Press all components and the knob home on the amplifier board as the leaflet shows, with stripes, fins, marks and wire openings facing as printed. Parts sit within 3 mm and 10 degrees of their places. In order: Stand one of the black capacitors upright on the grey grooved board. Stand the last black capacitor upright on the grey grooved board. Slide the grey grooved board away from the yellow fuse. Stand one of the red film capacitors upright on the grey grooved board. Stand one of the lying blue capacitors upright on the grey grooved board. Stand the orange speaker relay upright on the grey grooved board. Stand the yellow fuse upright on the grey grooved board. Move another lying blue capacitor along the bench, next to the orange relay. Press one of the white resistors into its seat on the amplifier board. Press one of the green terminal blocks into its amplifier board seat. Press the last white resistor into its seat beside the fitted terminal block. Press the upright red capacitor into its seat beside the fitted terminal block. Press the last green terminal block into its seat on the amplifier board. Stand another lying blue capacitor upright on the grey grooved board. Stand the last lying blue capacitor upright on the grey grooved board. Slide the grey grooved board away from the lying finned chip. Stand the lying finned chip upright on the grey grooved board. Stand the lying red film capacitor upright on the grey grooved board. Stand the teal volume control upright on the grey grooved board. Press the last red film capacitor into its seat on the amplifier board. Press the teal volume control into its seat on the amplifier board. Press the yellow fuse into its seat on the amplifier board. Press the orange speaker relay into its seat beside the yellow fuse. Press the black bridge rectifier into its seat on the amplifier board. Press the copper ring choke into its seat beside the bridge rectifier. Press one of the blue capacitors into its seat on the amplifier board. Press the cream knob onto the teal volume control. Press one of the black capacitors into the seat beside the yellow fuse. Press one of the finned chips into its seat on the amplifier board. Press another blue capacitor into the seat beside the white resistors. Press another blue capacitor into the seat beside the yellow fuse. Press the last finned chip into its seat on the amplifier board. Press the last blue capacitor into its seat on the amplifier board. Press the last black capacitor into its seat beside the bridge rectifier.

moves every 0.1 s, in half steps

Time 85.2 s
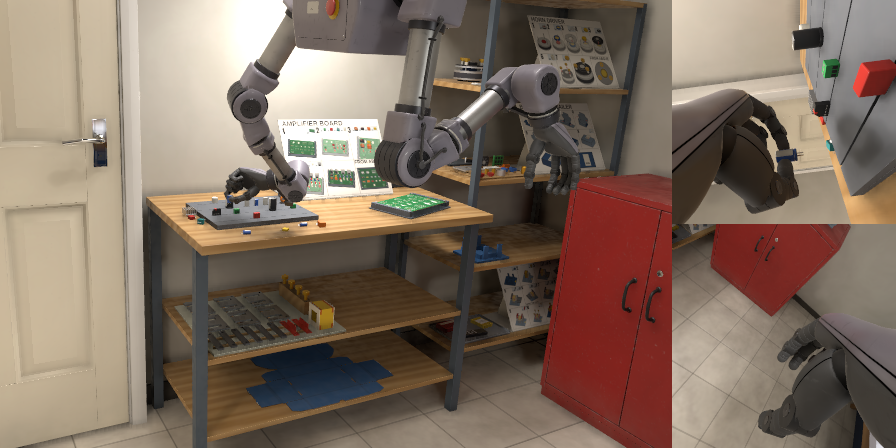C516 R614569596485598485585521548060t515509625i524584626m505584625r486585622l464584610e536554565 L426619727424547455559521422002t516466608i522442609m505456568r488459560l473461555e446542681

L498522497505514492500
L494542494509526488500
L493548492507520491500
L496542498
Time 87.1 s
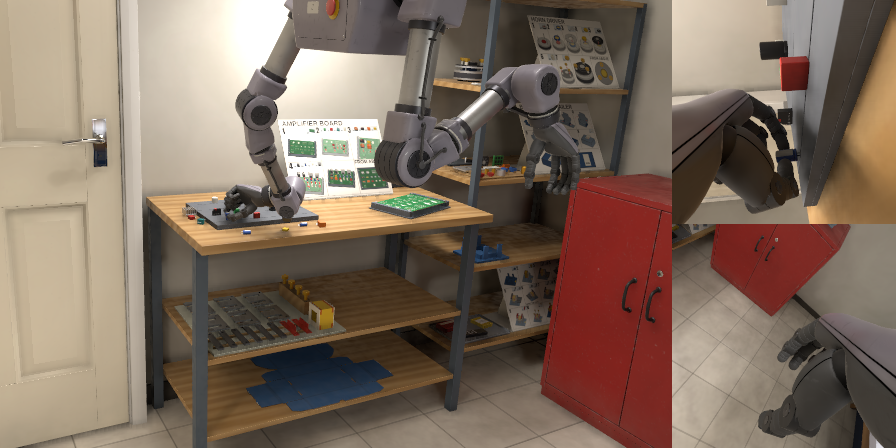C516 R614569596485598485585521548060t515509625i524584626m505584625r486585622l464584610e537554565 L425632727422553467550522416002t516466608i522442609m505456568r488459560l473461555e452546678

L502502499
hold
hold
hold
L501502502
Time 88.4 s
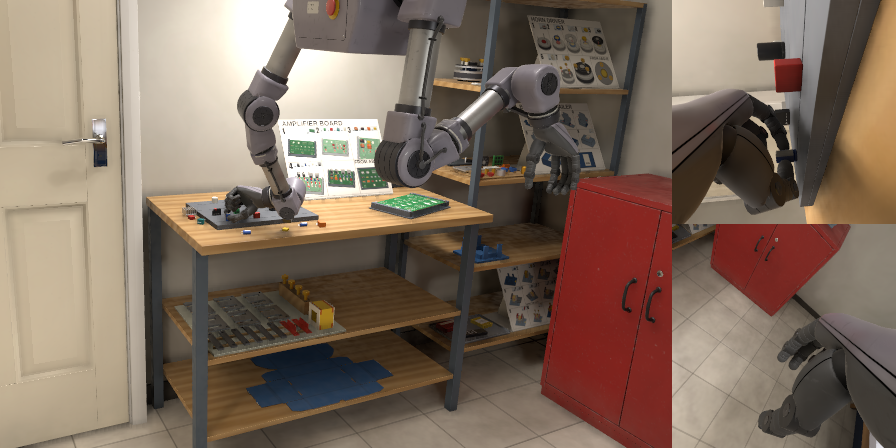C516 R614569596485598485585521548060t515509625i524584626m505584625r486585622l464584610e536554565 L426633727422553467550522416003t516467608i522441609m505456568r488459560l473461555e453547678

Lt500503500i500497500
Lt500505500i500495500m500500502r500500502l500500501
Lm500500504r500501504l500501503
Li500497500m500500505r500501504l500501504
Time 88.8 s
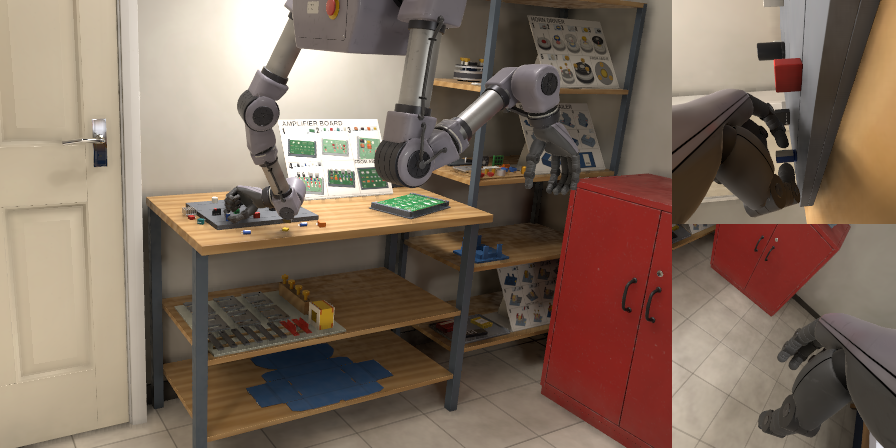C516 R614569596485598485585521548060t515509625i524584626m505584625r486585622l464584610e536554565 L426633727422553467550522416010t516471608i522437609m505456570r489459562l473462556e453547678

Lm500500504r500501503
Lr500500502l500500502
hold
Lm500500501
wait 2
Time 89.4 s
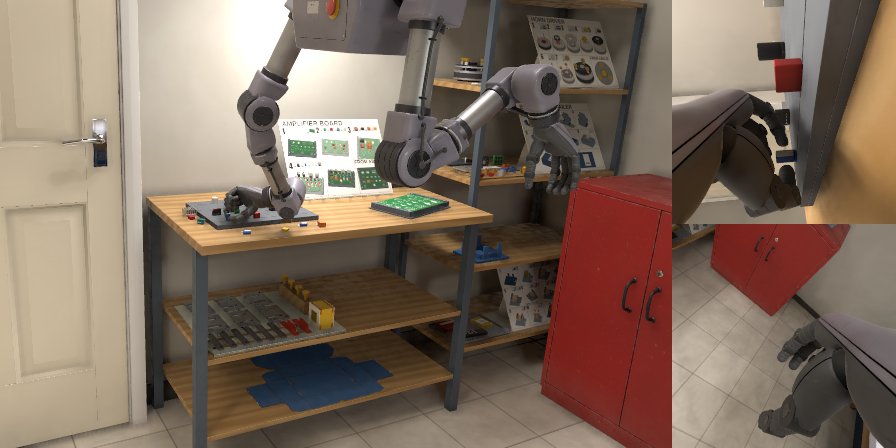C516 R614569596485598485585521548060t515509625i524584626m505584625r486585622l464584610e536554565 L426633727422553467550522416012t516472608i522435609m505457574r489460566l473462559e453547678

L504484500t499503500i500496500
L510466501t500505500i501495500
L513446502
L515432502
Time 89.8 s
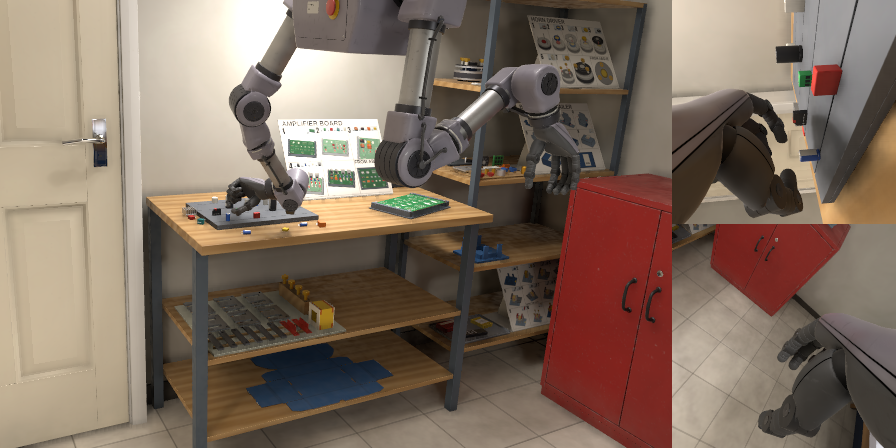C516 R615569596485598485585521548060t515509625i524584626m505584625r486585622l464584610e537554565 L428625727422554467550522416018t516477608i523431609m505456574r489460566l473462559e448544677

L510436501
L503446501498500501500
L502446499494500501500
L504442500487500501500
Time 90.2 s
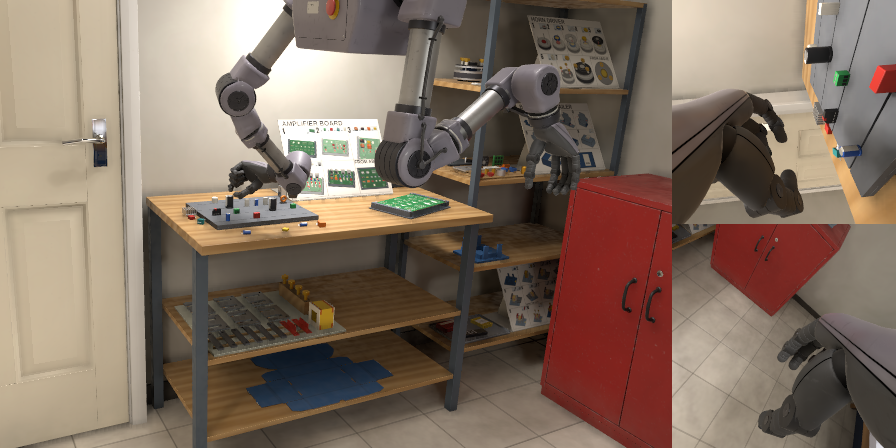C516 R614569596485598485585521548060t515509625i524584626m505584625r486585622l464584610e537554565 L429612727422553466550519416019t516477608i523430609m505456574r489460566l473462559e439538677

L509460499473500502500
L512484497461500500500
L521502497450502497500
L526510496441504495500
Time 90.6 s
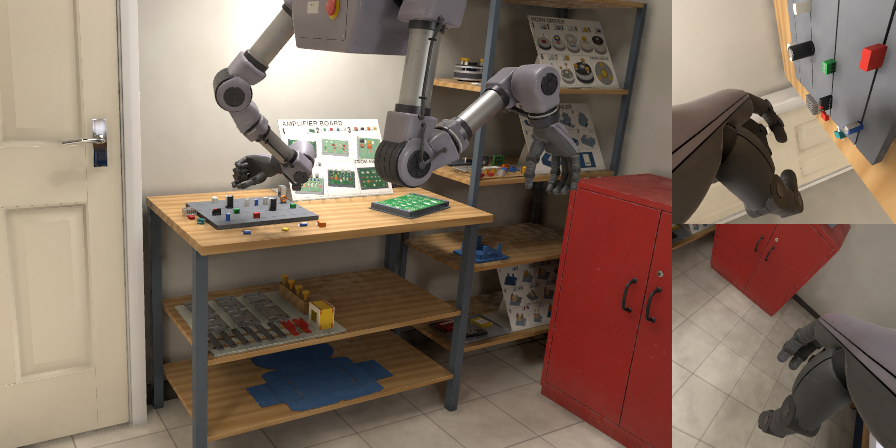C516 R614569596485598485585521548060t515509625i524584626m505584625r486585622l464584610e536554565 L432609726422544455549497413019t516477608i523430609m505456574r489460566l473462559e436535681

L533512497431506494500
L538512498424510489500
L547512500418514484500
L550512503415516478500
